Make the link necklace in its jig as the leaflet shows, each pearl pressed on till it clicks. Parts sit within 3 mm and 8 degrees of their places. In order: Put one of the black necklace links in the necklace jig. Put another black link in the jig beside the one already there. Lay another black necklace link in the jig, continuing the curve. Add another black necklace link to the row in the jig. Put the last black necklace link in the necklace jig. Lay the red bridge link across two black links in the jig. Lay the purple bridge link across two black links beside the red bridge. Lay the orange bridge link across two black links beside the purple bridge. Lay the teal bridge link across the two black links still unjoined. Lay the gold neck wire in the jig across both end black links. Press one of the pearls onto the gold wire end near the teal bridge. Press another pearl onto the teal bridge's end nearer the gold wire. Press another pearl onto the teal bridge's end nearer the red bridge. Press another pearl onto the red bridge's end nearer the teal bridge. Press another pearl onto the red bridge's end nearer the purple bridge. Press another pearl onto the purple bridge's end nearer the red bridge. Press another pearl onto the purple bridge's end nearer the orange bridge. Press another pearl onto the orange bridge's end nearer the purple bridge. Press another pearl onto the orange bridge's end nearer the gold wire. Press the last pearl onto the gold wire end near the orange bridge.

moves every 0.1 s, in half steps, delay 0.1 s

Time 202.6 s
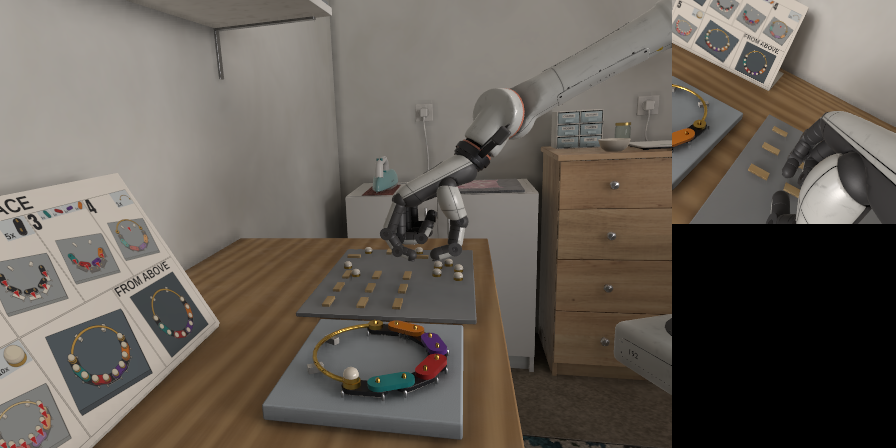C513 R540566459493598479403498523009t525545655i525589657m508562605r486558594l470556585e666468434

R586532575
R559542546503502494500
R528538521
R510524507502500496500
R501514501
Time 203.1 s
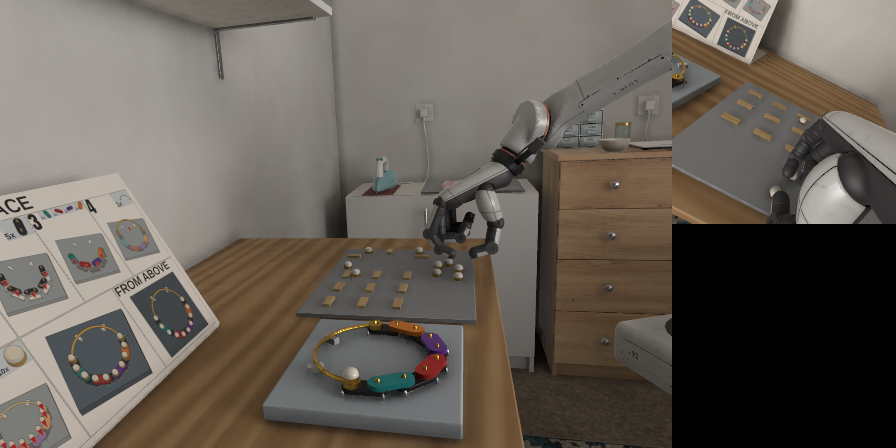C513 R559572476493598479403499526009t525545655i525589657m508562605r486557594l469555585e670469428

hold
hold
hold
R494508500
R490514498
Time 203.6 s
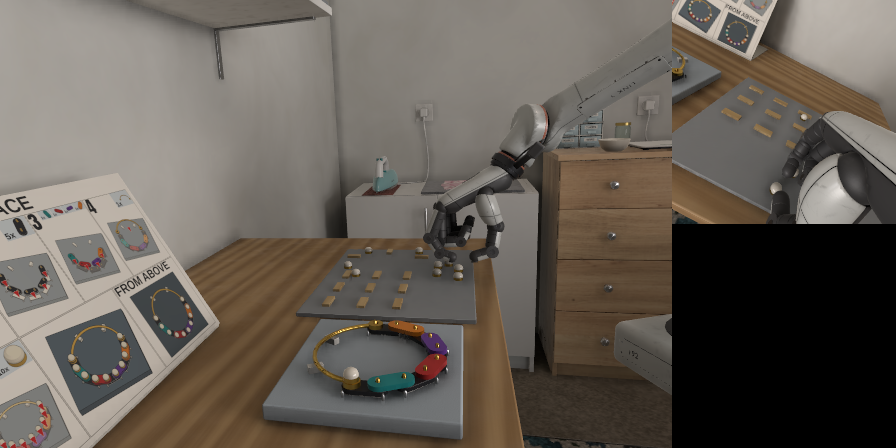C513 R559574476494598480403500526009t525545655i525589657m508562605r486557594l469555585e669469428

R487520498499500499500
R486522499499500499500
R489522500
R496522498
R500518500
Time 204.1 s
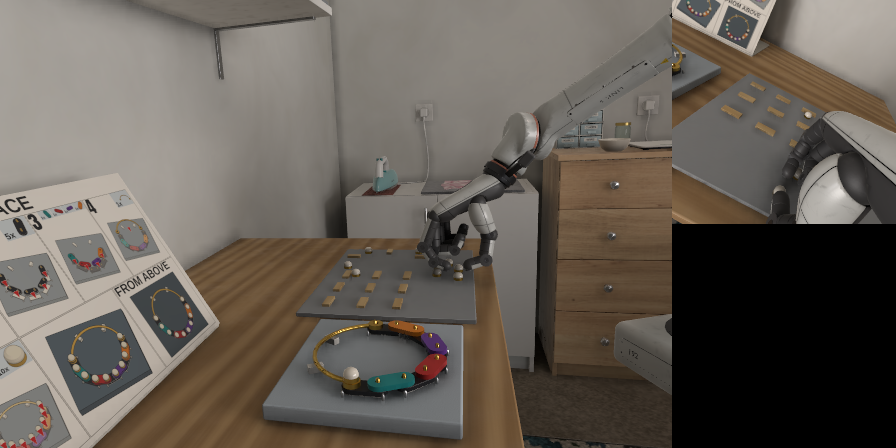C513 R556578476496598479403501525009t525545655i525589657m508562605r486557594l469555585e665468432

R501512501
hold
R501504499
hold
hold
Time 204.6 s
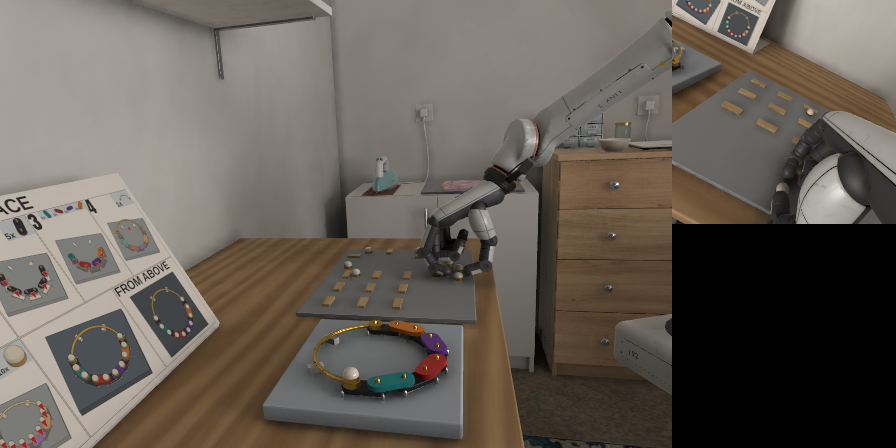C513 R556581476495598479403501526009t525545655i525589657m508562605r486557594l469555585e664468433

Rt500503500i500497500
Rt500505500i501495500
Ri501494500
Rt500503500i501494500
Rt500502500i500494500
Rt500503500i500494500
